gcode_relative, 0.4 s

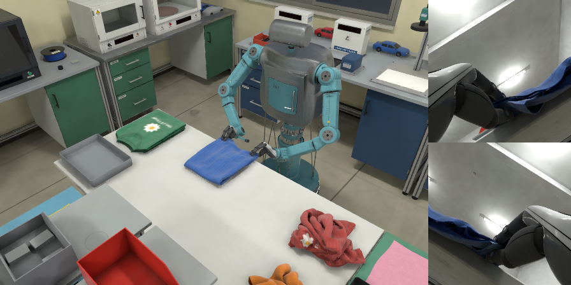R 524 -104 13, 96 27 -10, 10 3 99, 2, tips 16 35 126, 22 52 126, 6 53 126. L 523 99 15, 96 -24 -10, -9 2 -100, 3, tips 16 -34 125, 22 -51 126, 5 -52 126. Base. Camera 1668 1022 1204, -55 -58 -60, -70 71 -4

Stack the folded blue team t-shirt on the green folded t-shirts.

T1 G91 G1 X1.2 Y0.2 Z10.7 A-0.5 B1.3 C0.0 S0.0
T2 G91 G1 X1.3 Y-0.4 Z10.8 A0.3 B1.7 C-0.1 S0.0
